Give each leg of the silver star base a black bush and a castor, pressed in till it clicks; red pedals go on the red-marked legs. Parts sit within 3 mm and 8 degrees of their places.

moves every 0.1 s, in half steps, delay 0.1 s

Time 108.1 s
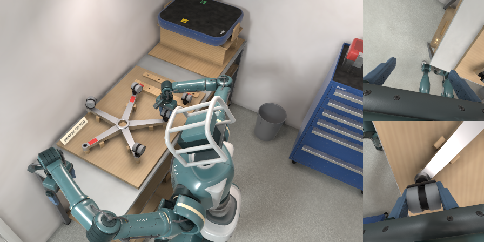C549 R490839553500600498412500547052e565775555 L397775399499600500530500595110e448734345

hold
R501492502
hold
R501496502
R501500502
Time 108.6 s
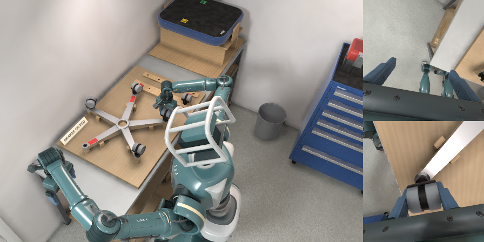C549 R490838553500600498412501547052e565775555 L397775399499600500531500595110e448734345

R501500502
R501500502504500499517
hold
hold
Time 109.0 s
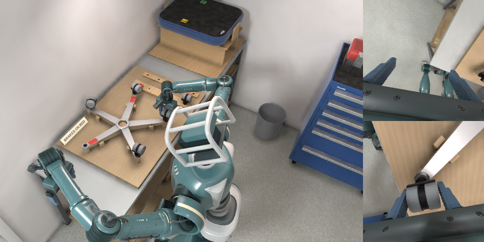C549 R490839553499600499412500547062e565775555 L397775399499600500531500595110e448734345

hold
R501498497
R501486497
R500472500
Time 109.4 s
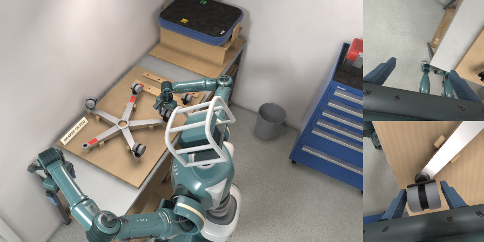C549 R490838553500600500412500547069e565775555 L397775399499600500531500595110e448734345

R500458500
R500450500
R503450501498500501500
R507458508494500502500
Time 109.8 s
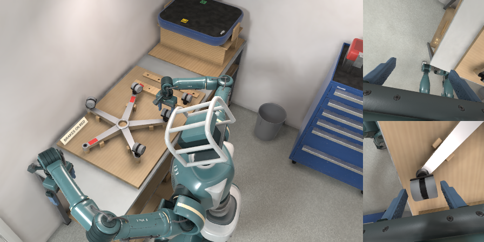C549 R490829553500600500412500547069e565775555 L397775399499600500530500595110e448734345

R516468522490500503500
R527476538489500506500
R539482555486500509500
R547488567484500509500
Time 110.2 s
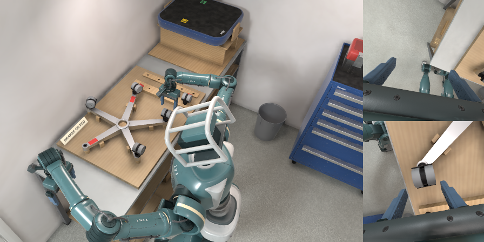C549 R495823559497600493412500547069e569774553 L397775399499600500531500595110e448734345

R552496576480500511500e534500487
R555500579480502511500e526506489
R556498581480502511500
R557500578480500511500
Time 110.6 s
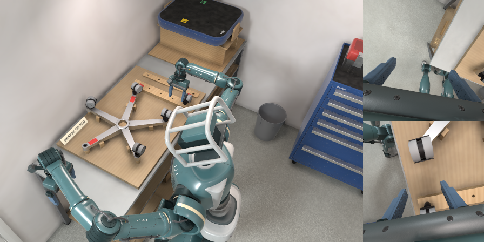C549 R506822575489597479412500548069e577774550 L397775399499600500530500595110e448734345

R551506574480500511500
R547514567482500510500
R539524555486500509500
R529532543490500508500
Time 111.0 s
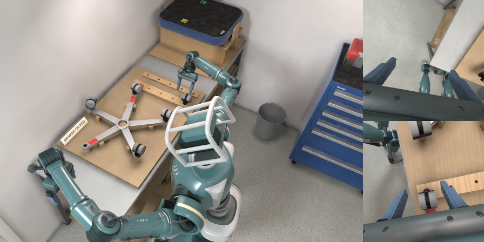C549 R516823590482592465412500548069e575774551 L397775399499600500531500595110e448734345

R519536527491500505500
R509536514493500504500
R504528505494502502500
R501518502
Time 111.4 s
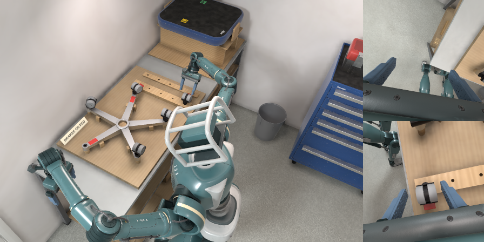C549 R520831595478589459412500548069e571775553 L397775399499600500530500595110e448734345

R501508502498500501500
R500504500
hold
hold
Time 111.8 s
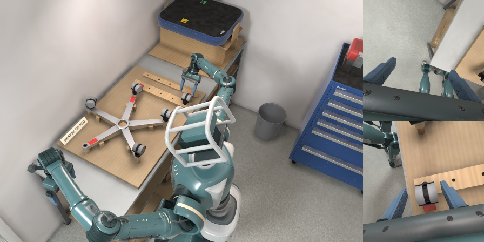C549 R520832595478588458412500548069e569775553 L397775399499600500530500595110e448734345

R499512498
R499524496
R499538498
R500544500
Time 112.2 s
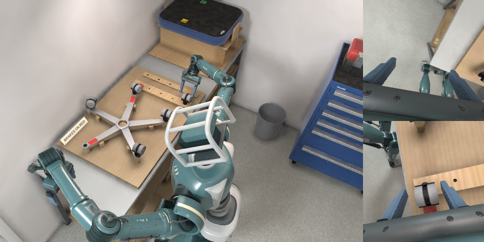C549 R520836594478588458412501548069e569775553 L397775399499600500531500595110e448734345

R500544500
R500538500
R500530500502500499500
R500524500
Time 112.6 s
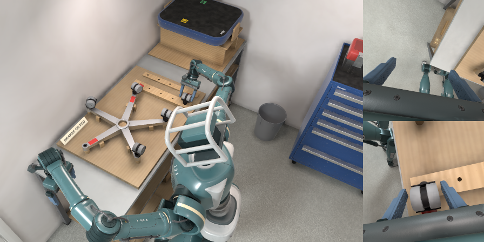C549 R520844594478588458412501548069e567776554 L397775399499600500531500595110e448734345

R498518501
R500512500
R500506500
hold
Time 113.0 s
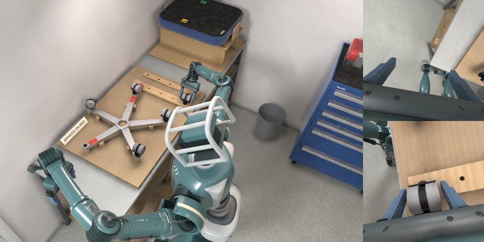C549 R520848594478588459412501548069e566776554 L397775399499600500531500595110e448734345

hold
R500500500500500500460
R500500500500500500460
R500500500500500500460
R500500500500500500460
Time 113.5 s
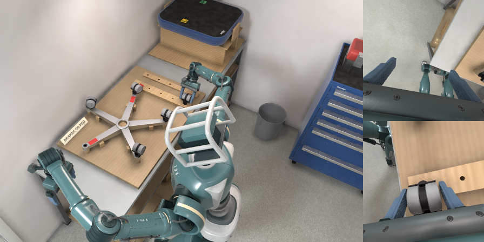C549 R520848594478588459412501548059e566776554 L397775399499600500530500595110e448734345

R500500500500500500490
R500500500500500500490
R500500500500500500490
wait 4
R500486500
R500468500
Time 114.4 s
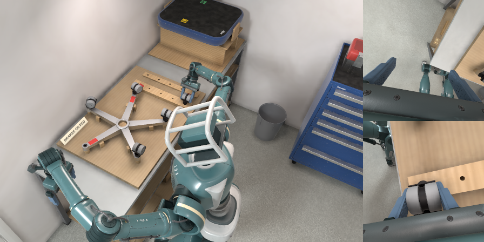C549 R520848594478588459412501548052e566776554 L397775399499600500530500595110e448734345

R500450500501502502500
R497436499500504500500
R492420494500508500500
R484412488500510500500
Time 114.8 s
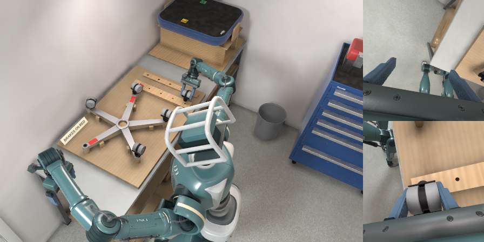C549 R520839594477588459413500549052e569775553 L397775399499600500530500595110e448734345

R473416481500512500500e519500494
R459430471500510500500e512504498
R445450461500510500500
R434468452500512500500
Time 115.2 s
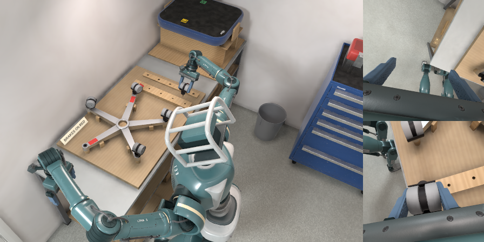C549 R514822591474589462417500556052e573775552 L397775399499600500530500595110e448734345

R423486445500512500500
R416496441500512500500
R411498439498514501500
R413498438500514500500
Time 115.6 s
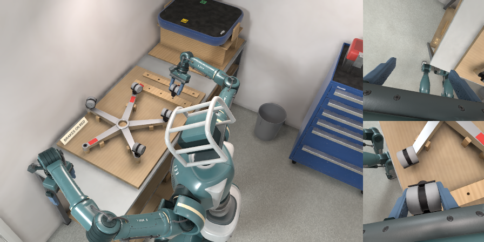C549 R498818580471589465422500563052e572774552 L397775399499600500530500595110e448734345

R413500438500514500500
R413500438499514498500
R413500440499512498500
R413500440500512500500
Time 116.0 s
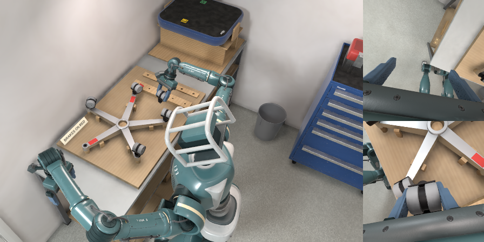C549 R480818567468589468429500570052e566775555 L397775399499600500530500595110e448734345

R415500439500514500500
R414498437500514500500
R413498438500514500500e434498509 Le500500500
R413498440502514499500
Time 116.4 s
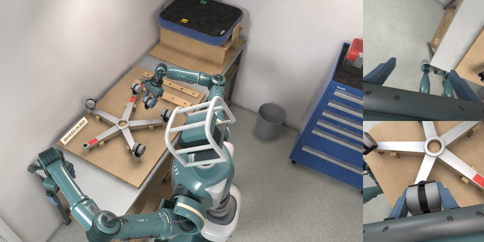C549 R462818554466590471436501577052e554776557 L397775399499600500530500595110e448734345

R413498440502514499500
R415500439500514500500
R413500440500514500500
R413500440500514500500
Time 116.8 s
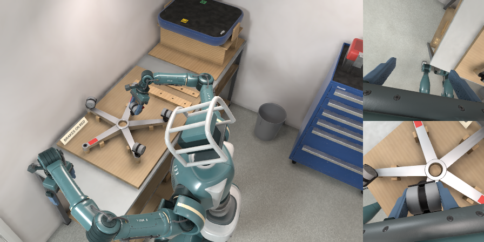C549 R443818541464590475444500583052e538775558 L397775399499600500530500595110e448734345

R413500438500512500500
R415498439502512499500
R415498439502514499500
R413498440500514500500e412490463
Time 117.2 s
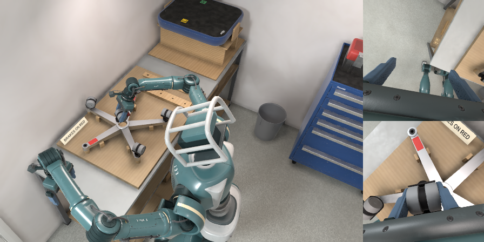C549 R425818528462590479452500588052e519775554 L397775399499600500530500595110e448734345

R413500440500514500500e410488456
R415500439500512500500e414490450
R423504443500512500500
R429508449500512500500
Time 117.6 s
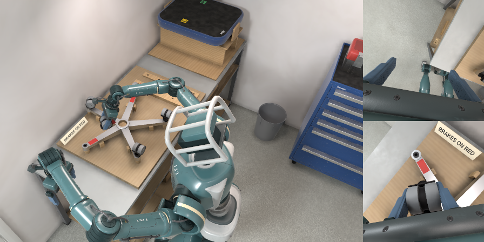C549 R407818515461591483460500592052e500773545 L397775399499600500530500595110e448734345

R440518458500510500500
R451528465500508500500
R467532477501508502500
R481534487501506502500
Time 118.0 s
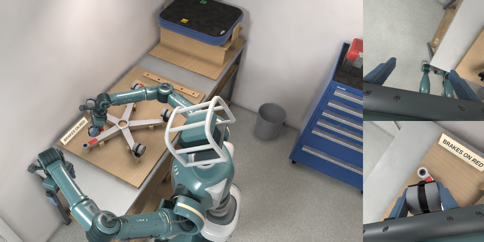C549 R393821506460591486467501595052e487774534 L397775399499600500530500595110e448734345

R492528496500504500500
R497518499
R500508500
hold
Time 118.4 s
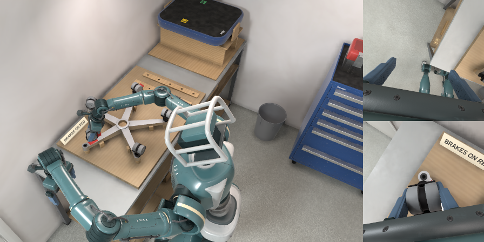C549 R391827504460591487471500596052e485777532 L397775399499600500531500595110e448734345

hold
hold
R493502498
R484502495
R476504491
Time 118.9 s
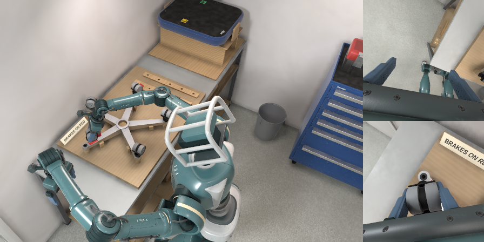C549 R390828504460591487471500596052e485777532 L397775399499600500531500595110e448734345

R474506490
R479508492
R486510494
R493514498
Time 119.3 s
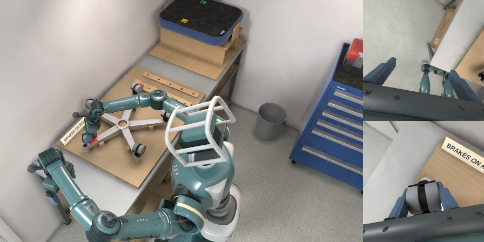C549 R385829502460591487470500596052e481778526 L397775399499600500530500595110e448734345

R498518501
R500522500
R500524500
R500520500
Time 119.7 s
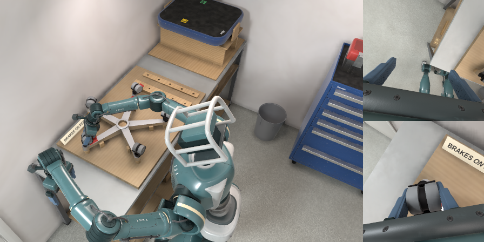C549 R384833502460591487470500596052e480780525 L397775399499600500531500595110e448734345

R500514500
hold
hold
hold
